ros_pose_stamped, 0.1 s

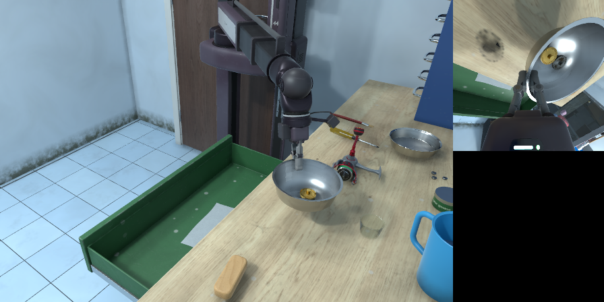R 628 601 906, 20 23 -95, 64 71 31, 4. Camera 1321 877 1395, -69 -49 -53, -58 82 0
pose: {position: {x: 0.6282, y: 0.6008, z: 0.9064}, orientation: {x: 0.353, y: 0.923, z: 0.146, w: 0.054}}
gripper: {position: 0.0043}

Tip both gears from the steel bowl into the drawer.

pose: {position: {x: 0.6294, y: 0.5698, z: 0.9072}, orientation: {x: 0.324, y: 0.932, z: 0.155, w: 0.054}}
gripper: {position: 0.0000}
